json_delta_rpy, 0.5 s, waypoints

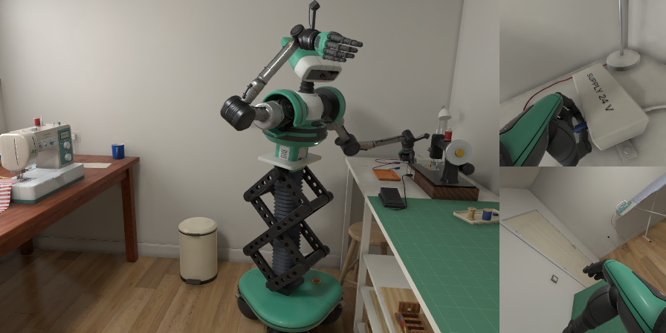R 425 -421 621, 94 27 -20, 26 -96 -9, 96, tips 15 -12 123, 21 106 124, 4 106 125, -13 107 122, -28 104 102. L 343 753 15, 24 15 -96, 54 -84 0, 3, tips 17 -34 107, 18 -59 109, 7 -45 63, -10 -43 56, -22 -41 51. Base. Camera 885 -1579 555, -57 78 -25, 81 59 1

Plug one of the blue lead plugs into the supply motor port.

{"right": {"position": {"x": -0.2, "y": 0.7, "z": 0.0}, "rotation": {"roll": 0.1, "pitch": -0.2, "yaw": 0.0}}, "left": {"position": {"x": -8.7, "y": -7.0, "z": 17.2}, "grip": 0.20, "thumb": {"thumb_x": 0.0, "thumb_y": 10.3, "thumb_z": -0.5}, "index": {"index_x": -1.1, "index_y": -12.0, "index_z": -1.2}, "middle": {"middle_x": 0.0, "middle_y": 0.7, "middle_z": 6.5}, "ring": {"ring_x": 0.0, "ring_y": 1.5, "ring_z": 5.8}, "little": {"little_x": 0.5, "little_y": 1.6, "little_z": 4.6}}, "base": {"forward": 0.1, "left": 0.2, "turn_left": 0.0}}
